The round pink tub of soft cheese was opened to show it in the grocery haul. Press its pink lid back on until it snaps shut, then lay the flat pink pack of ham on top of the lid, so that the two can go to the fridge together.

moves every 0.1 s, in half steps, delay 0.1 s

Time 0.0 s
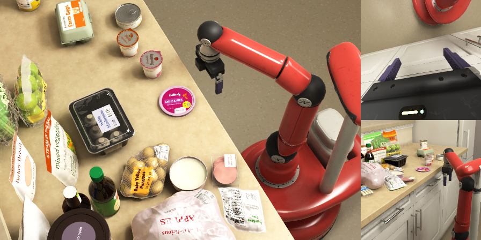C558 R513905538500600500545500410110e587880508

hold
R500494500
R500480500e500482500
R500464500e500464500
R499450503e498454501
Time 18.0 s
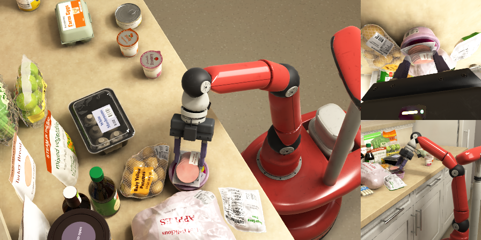C558 R496861438489582444598500482057e565862506

R502514504500502500500
R504518503
R502516504
R500510504
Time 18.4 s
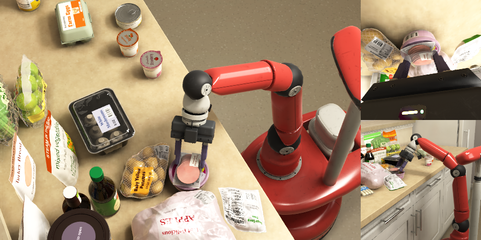C558 R497864438489582444598500481057e568862507

hold
R501500502
R501500502
hold
R501500502499500498526
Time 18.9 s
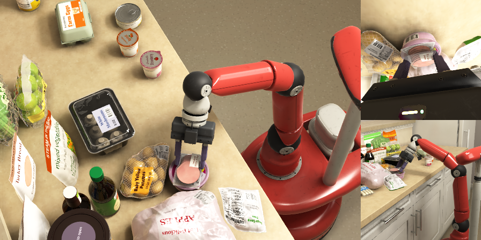C558 R496865438489582444598500481057e569862507

hold
hold
hold
hold
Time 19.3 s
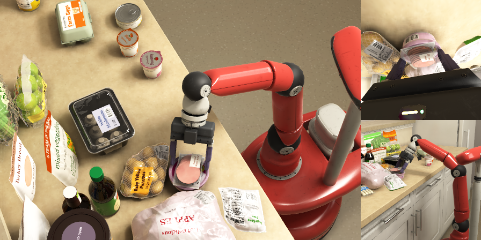C558 R496865438489582444598500481083e569862507

R504486512
R506468524
R507452539
R508442552
R514446567
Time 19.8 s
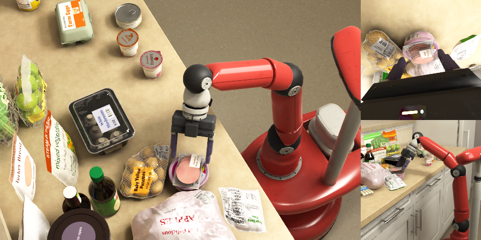C558 R497860442489582444598500481083e567862507

R516460579
R516474575
R511484562
R507492539
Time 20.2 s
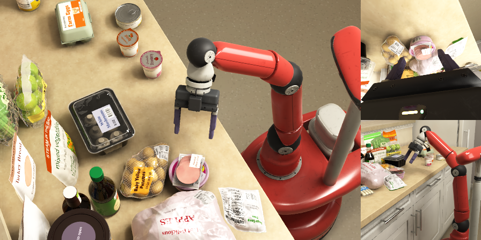C558 R500851458489582443598500480083e569862509

R503496519
hold
R501500502
hold
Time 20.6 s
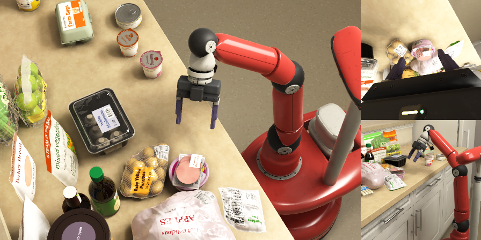C558 R501850461489582444598500481083e569862509

hold
hold
hold
hold
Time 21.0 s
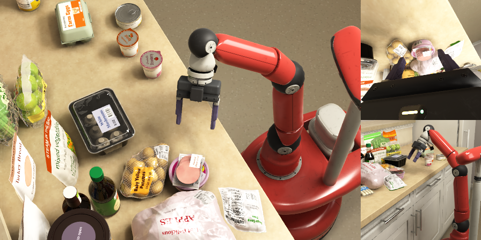C558 R501850461489582444598500481083e569862509

hold
hold
hold
hold
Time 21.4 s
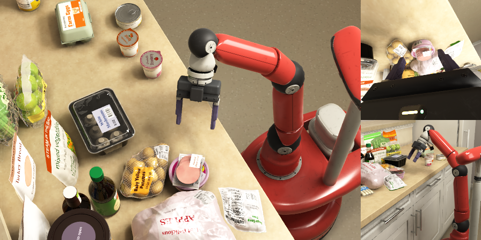C558 R501850461489582444598500481083e569862509

done
